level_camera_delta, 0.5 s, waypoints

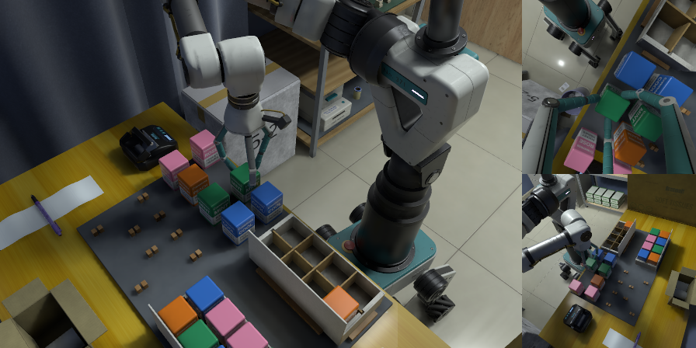R -35 739 658, 0 100 0, -74 0 -67, 47, tips 0 -25 199, 30 15 199, -29 14 200. Base. Camera 822, 0 75 66, 100 1 0

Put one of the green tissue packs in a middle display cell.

R501465499500500500484t500501500i491497498m510497498 B500500500
